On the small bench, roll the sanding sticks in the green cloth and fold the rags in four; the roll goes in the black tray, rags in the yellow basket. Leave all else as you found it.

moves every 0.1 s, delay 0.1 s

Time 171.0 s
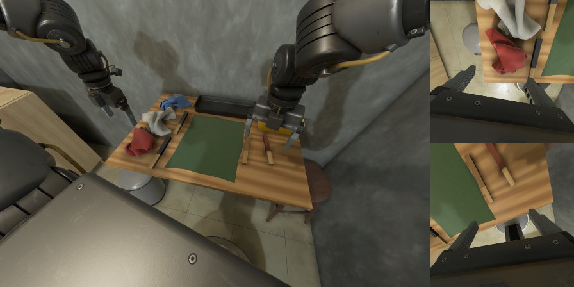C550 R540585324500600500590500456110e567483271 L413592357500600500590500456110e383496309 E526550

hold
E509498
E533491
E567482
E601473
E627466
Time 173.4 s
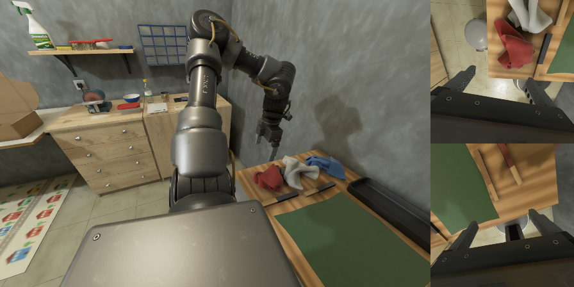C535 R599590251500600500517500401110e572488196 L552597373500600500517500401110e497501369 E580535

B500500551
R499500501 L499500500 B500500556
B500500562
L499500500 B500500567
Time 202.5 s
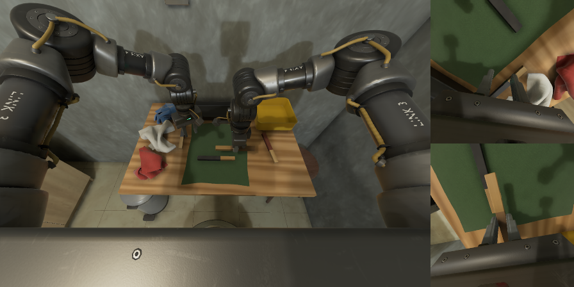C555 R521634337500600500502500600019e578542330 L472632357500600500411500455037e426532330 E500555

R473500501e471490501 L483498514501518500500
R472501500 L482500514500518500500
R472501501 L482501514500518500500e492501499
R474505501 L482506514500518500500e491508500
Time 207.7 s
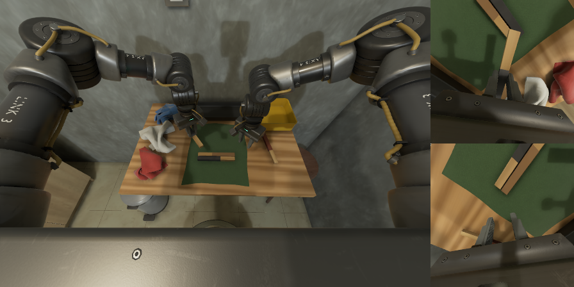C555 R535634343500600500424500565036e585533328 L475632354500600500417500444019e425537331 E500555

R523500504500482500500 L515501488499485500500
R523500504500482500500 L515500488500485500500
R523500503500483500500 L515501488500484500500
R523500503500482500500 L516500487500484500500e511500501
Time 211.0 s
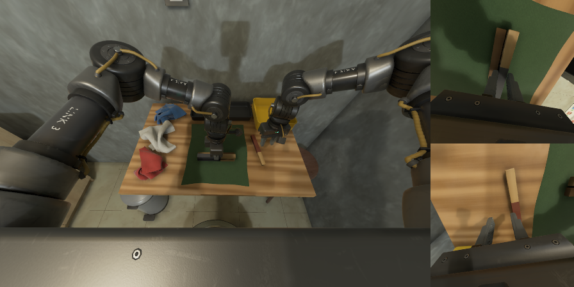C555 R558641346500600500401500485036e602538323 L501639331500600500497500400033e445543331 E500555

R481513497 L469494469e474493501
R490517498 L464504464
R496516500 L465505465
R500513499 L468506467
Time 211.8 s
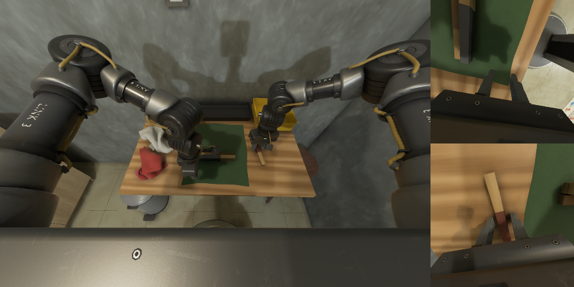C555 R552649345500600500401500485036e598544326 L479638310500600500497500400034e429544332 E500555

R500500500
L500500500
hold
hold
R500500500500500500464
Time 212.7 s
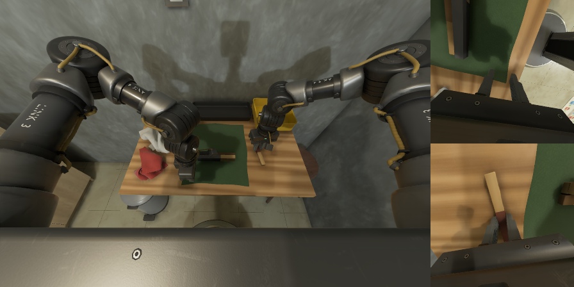C555 R552649345500600500401500485019e598544326 L478638308500600500497500400034e429544332 E500555

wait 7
R500493500
R499485500 L499501500
R498471500500501500500 L499502500
R497463499500503499500e501471496 L499503499
R492466498500508500500e497474497 L499504499
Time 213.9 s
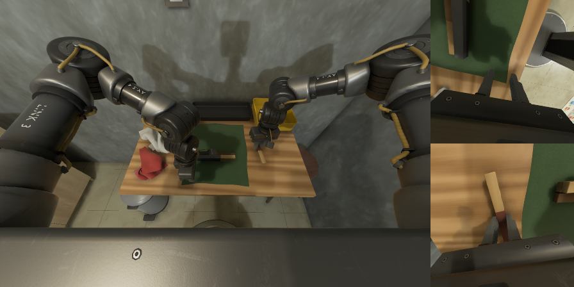C555 R551644345500600500401500486019e599541325 L478639308500600500497500400034e428545332 E500555

R486477497500514500500 L498504499
R482489497499517500500 L498504500
R481495497500518500500 L498504500
R483499497500518500500 L498504500
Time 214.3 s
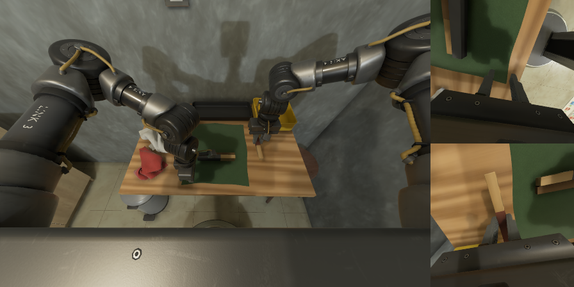C555 R547633345500600500400500502019e596533325 L477640308500600500497500400034e428546332 E500555

R482499497500518500500 L498504500
R482500497500518500500 L499504500
R482500497500518500500 L499504500
R482500497500518500500 L499503500
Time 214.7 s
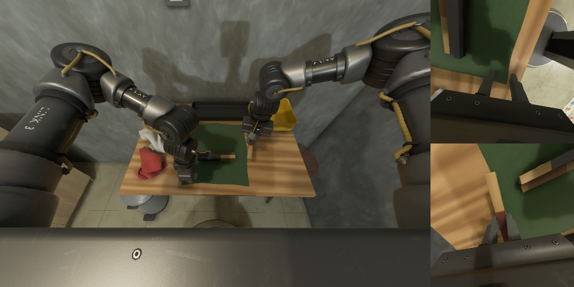C555 R539633343500600500405500530019e590535327 L476642308500600500497500400034e427548332 E500555

R482499497500518500500 L498503500
R482500497500518500500 L498504499
R483500497500517500500 L498504499
R482500497500517500500 L499504500
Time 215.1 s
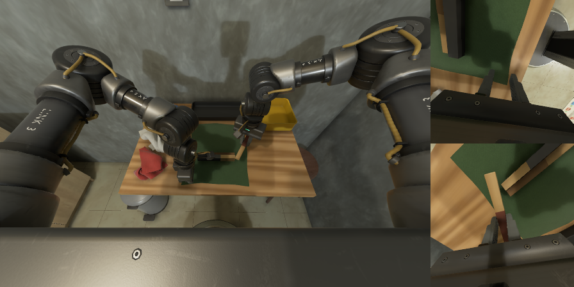C555 R533633342500600500413500550019e585536328 L476643308500600500497500400034e427549332 E500555

R483500497500518500500 L499504500
R482500497500518500500e484502503 L499504500
R482500497500518500500e485502503 L498503500
R482500497500518500500e483501502 L498503500
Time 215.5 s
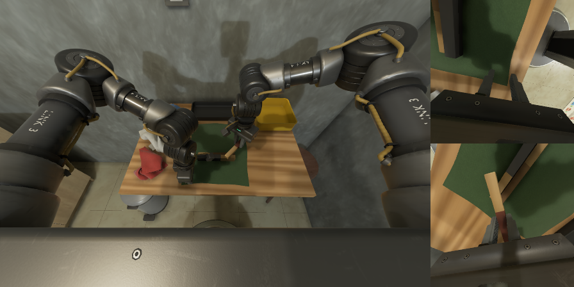C555 R526633341500600500428500569019e580538330 L475645308500600500497500400034e426551332 E500555

R483500497500518500500e486504502 L498504500
R482499497500518500500e486505502 L499504499
R482499497500518500500e485504502 L499502500
R482500497500517500500e483499501 L500502499
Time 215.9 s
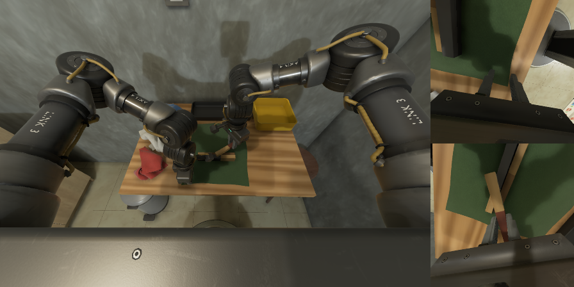C555 R518633340500600500450500587019e572540331 L475647308500600500497500400034e426552332 E500555

R482500497500517500500e482493500 L500501500
R482500497500518500500e482495500 L500501500
R483500497500518500500e484499500
R482500497500518500500
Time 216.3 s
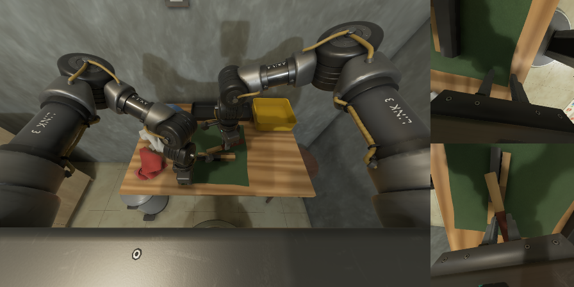C555 R512633339500600500470500595019e566539331 L475647308500600500497500400034e426553332 E500555

R482502497500517500500
R483506497500516500500
R486512497500514500500
R491518499500510500500
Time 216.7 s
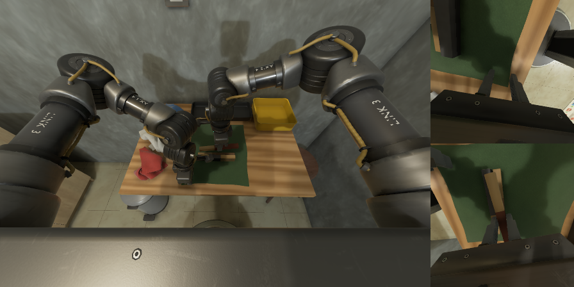C555 R504634338500600500493500600019e560541331 L475647308500600500497500400034e426553332 E500555

R496521499
R500519500
R501512500
R500505500
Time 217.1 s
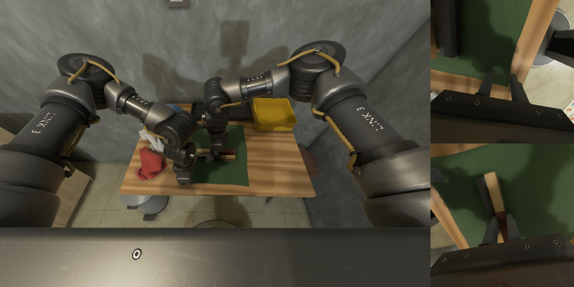C555 R502642337500600500502500600019e557547331 L475647308500600500497500400034e426553332 E500555

hold
hold
hold
R500500500500500500513
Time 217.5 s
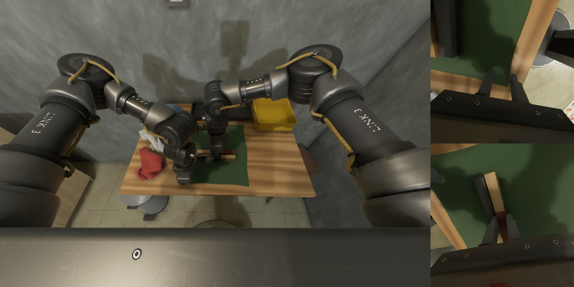C555 R502643338500600500502500600019e557548331 L475647308500600500497500400034e426553332 E500555

hold
hold
hold
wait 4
R502494500
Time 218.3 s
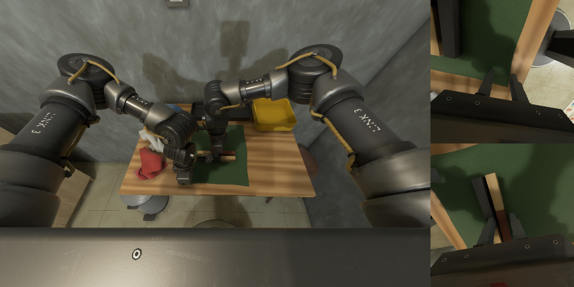C555 R502643338500600500502500600032e556548331 L475647308500600500497500400034e426553332 E500555

R505488498
R512481493
R519480485
R524487476e524488500
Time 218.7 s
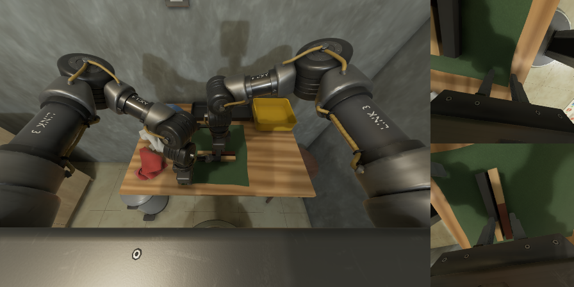C555 R506637335500600500502500600032e562544331 L475647308500600500497500400034e426553332 E500555

R527497469
R529504465
R528504464
R528504464e518493499
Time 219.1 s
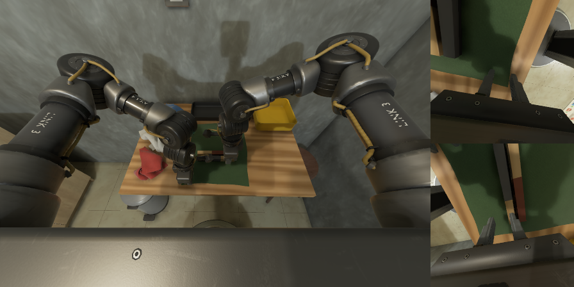C555 R517637322500600501502499600032e571543331 L475647308500600500497500400034e426552332 E500555

R528506465e515491499
R526512468e510501499 L500501500
R521519472e511516501 L500503501
R514524483e505521501 L500505502
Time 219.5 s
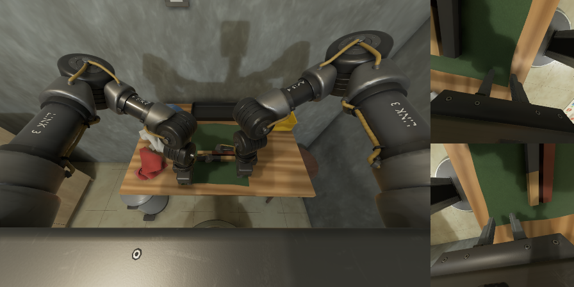C555 R526640311500600500502500600032e575542331 L475647308500600500497500400034e426553332 E500555

R506525493 L500506503
R501521499 L500505502
R499514500 L499503502
R500507500 L500503500
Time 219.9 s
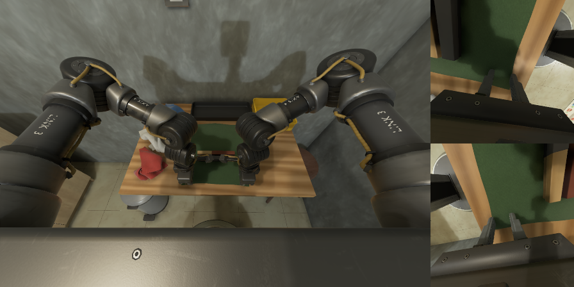C555 R528649307500600500502500600032e576550331 L475650309500600500497500400034e425554332 E500555

R500504500 L500503500
R500503500 L500503500
L500502500
hold
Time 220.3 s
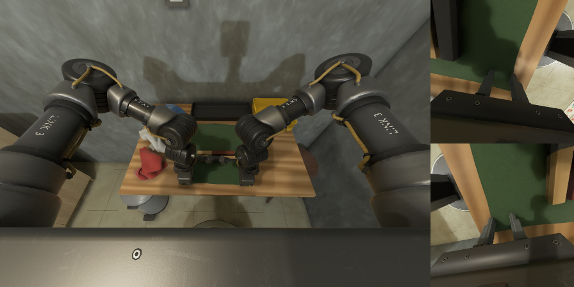C555 R528651308500600500502500600032e576553331 L474651309500600500497500400034e425555332 E500555

hold
R500501501500501500494 L500501501500500500493
R500501503500501500490 L500501502500500500490
R500501504500500500490 L500501503500500500490
R500501504500500500490 L500501504500500500490
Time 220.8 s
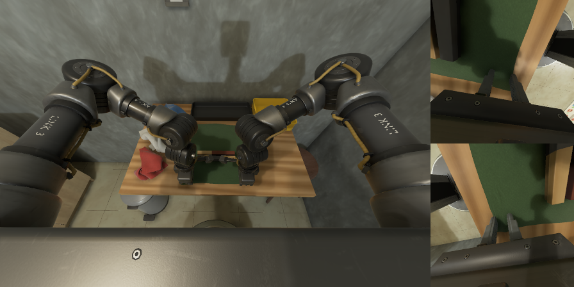C555 R528651308500600500503500600022e576553331 L475651310500600500497500400027e425556332 E500555

R500501504 L500501505500499500490
R500501504500500500496 L500501505500499500490
R500501505 L500501505500500500491
R500501505500500500495 L500501504500500500493
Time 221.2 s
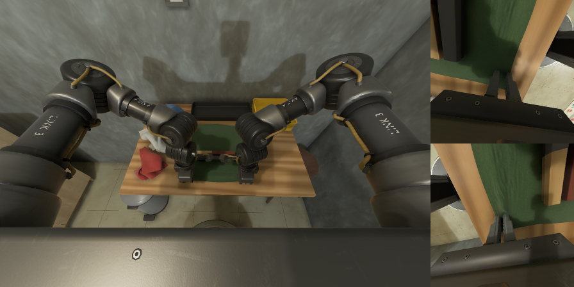C555 R528651309500600500502500600007e577552331 L475651311500600500498500400014e425555332 E500555

R500501505 L500501504500500500493
R501501504 L500501504501500500495
hold
hold
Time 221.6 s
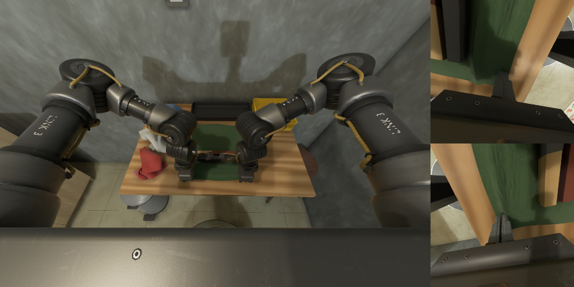C555 R528651311500600500502500600002e578552331 L475651312500600500498500400000e424555332 E500555

L499501502500500500500
hold
hold
L500501501
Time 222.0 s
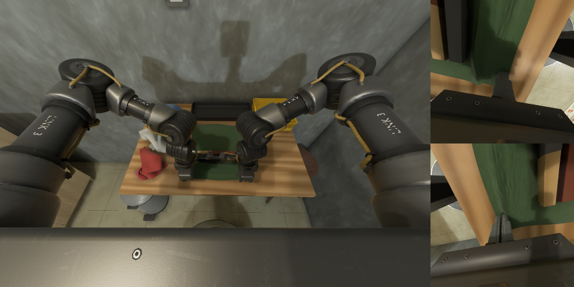C555 R528651311500600500502500600002e578552331 L475651313500600500498500400000e424555332 E500555

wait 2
L500497502e500493501
L500493503500500500540
L500492505500500500540
L500495506500500500540
L500498507
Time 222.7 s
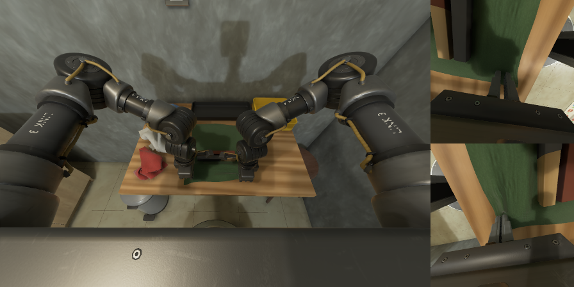C555 R528650311500600500502500600002e578552331 L475648313500600500498500400016e424552332 E500555

L500500505
L500502503
L500505501
L500506500
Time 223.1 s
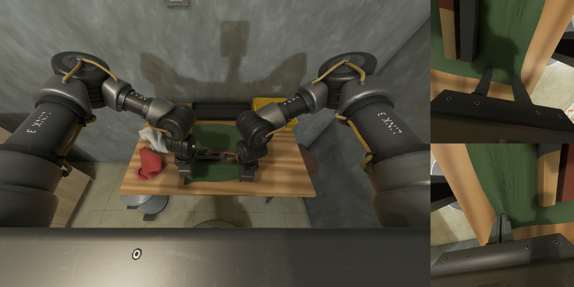C555 R528650311500600500502500600002e578552331 L475648315500600500498500400041e423552332 E500555

L500505500
L500504500
L500504500
hold
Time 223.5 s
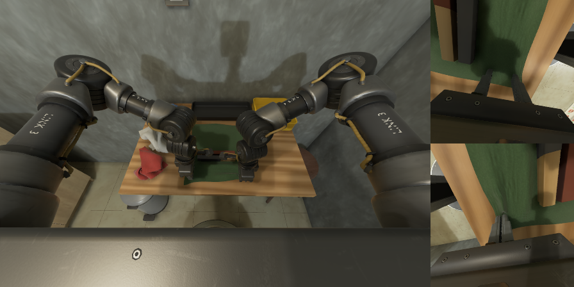C555 R528650311500600500502500600002e578552331 L475650316500600500498500400041e423553332 E500555

hold
L500502500500500500493
hold
hold
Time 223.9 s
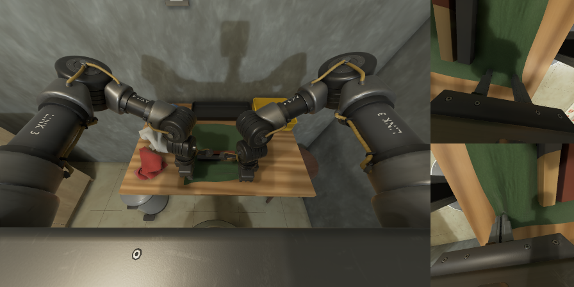C555 R528650311500600500502500600002e578552331 L475650316500600500498500400034e423554332 E500555

hold
L500502500500500500493
hold
hold
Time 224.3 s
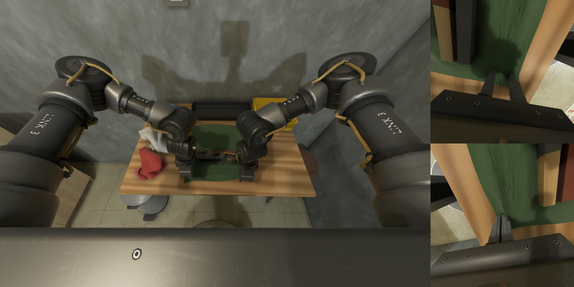C555 R528650311500600500502500600002e578552331 L475650316500600500498500400028e423554332 E500555

hold
L500502500500500500493
hold
hold
